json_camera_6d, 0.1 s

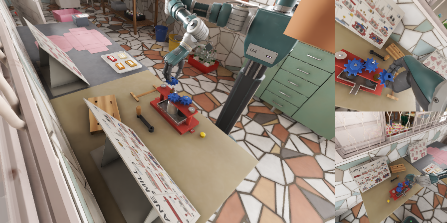R 23 -159 747, -12 70 71, -83 32 -45, 20, tips 15 29 124, 24 64 125, 6 63 125, -10 43 56, -22 42 51. Base. Camera 592, 11 -70 -71
{"arm": {"position": [0.023, -0.159, 0.747], "rotation": [0.541, 0.643, -0.543, -0.833, 0.317, -0.454], "gripper": 0.020, "thumb": [0.015, 0.029, 0.124], "index": [0.024, 0.064, 0.125], "middle": [0.006, 0.063, 0.125], "ring": [-0.010, 0.043, 0.056], "little": [-0.022, 0.042, 0.051]}, "base": [0.000, 0.000, 0.000]}

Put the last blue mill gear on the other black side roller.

{"arm": {"position": [0.032, -0.142, 0.740], "rotation": [0.449, 0.674, -0.586, -0.886, 0.251, -0.390], "gripper": 0.005, "thumb": [0.017, 0.049, 0.118], "index": [0.022, 0.054, 0.122], "middle": [0.006, 0.053, 0.121], "ring": [-0.010, 0.043, 0.055], "little": [-0.022, 0.042, 0.051]}, "base": [0.000, 0.000, 0.000]}
